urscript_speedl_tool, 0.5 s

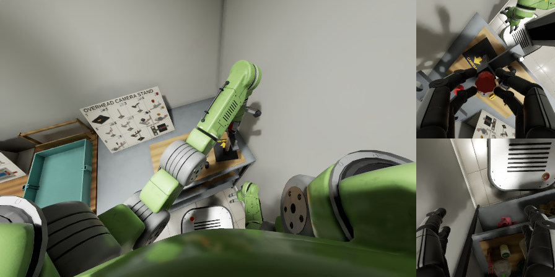R 222 1021 146, 0 100 0, -99 0 -13, 126, tips 18 -74 147, 18 74 147, -18 74 147, -18 -74 147. L 110 511 375, 0 100 0, -44 0 -90, 29, tips 19 23 147, 18 -22 147, -18 -22 147, -18 23 147. Base. Head -7 59. Camera 1668, 0 85 52, 100 0 0

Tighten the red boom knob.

speedl(in_tool([0.000, 0.000, 0.000, 0.00, 0.00, 0.00]), a=5) # right
rq_move(0) # right
set_thumb([0.000, 0.000, 0.000]) # right
set_index([0.000, 0.000, 0.000]) # right
set_middle([0.000, 0.000, 0.000]) # right
set_ring([0.000, 0.000, 0.000]) # right
speedl(in_tool([0.000, 0.001, 0.000, 0.00, 0.00, -0.99]), a=5) # left
rq_move(195) # left
set_thumb([0.000, 0.000, 0.000]) # left
set_index([0.000, 0.000, 0.000]) # left
set_middle([0.000, 0.000, 0.000]) # left
set_ring([0.000, 0.000, 0.000]) # left
set_base([0.000, 0.000, 0.000])
set_head([0.00, 0.00])
